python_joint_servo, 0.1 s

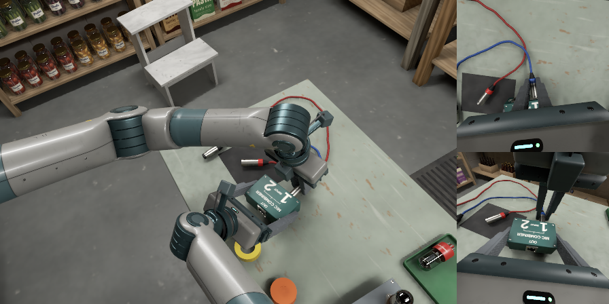R joints 73 4 -103 98 -164 77 95, 668 148 26, 77 22 -60, 27 -96 0, 110. L joints 62 19 -57 77 -131 98 60, 747 145 30, 18 3 -98, 27 -96 2, 17. Torso joints 701. Camera 474 -191 770, 19 56 -81, 88 -46 -12
right.servo_j([1.269, 0.072, -1.802, 1.706, -2.865, 1.338, 1.650])
right.gripper.move(0.110)
left.servo_j([1.088, 0.336, -0.991, 1.347, -2.281, 1.711, 1.052])
left.gripper.move(0.017)
torso.move(0.701)

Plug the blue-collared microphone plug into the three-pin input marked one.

right.servo_j([1.269, 0.072, -1.803, 1.706, -2.865, 1.337, 1.649])
right.gripper.move(0.099)
left.servo_j([1.085, 0.336, -0.992, 1.350, -2.278, 1.715, 1.054])
left.gripper.move(0.000)
